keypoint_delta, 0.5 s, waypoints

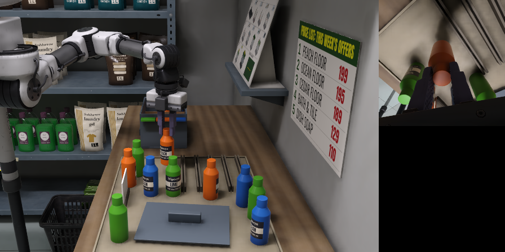R -64 436 1149, 0 100 0, 93 0 -38, 23. Base. Camera 587, 0 34 94, 100 -1 0

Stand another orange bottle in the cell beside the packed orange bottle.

R497399544521500492479500509 B500500500
